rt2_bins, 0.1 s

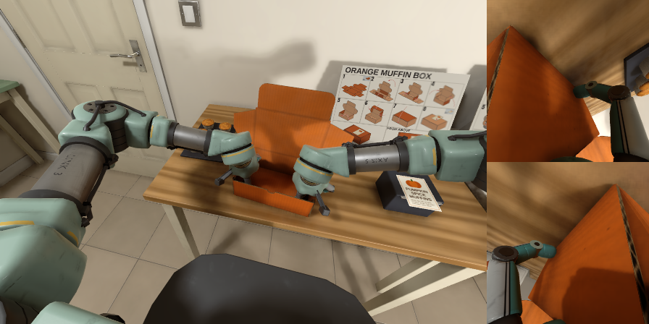R 544 -80 17, 46 -11 -88, 8 99 -8, 10, tips 0 -27 132, 5 -2 132, -6 -1 133. L 567 126 20, 51 0 -86, 11 99 7, 13, tips 0 17 134, 13 -7 131, -10 -6 130. Base. Head 14 44. Camera 101 23 523, 70 17 -69, 24 -97 0

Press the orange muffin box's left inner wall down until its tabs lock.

0 127 130 142 130 142 131 240 128 128 128 128 128 128 128 128 128 129 130 136 125 131 126 236 128 128 128 128 128 128 128 128 128 128 128 128 128 128
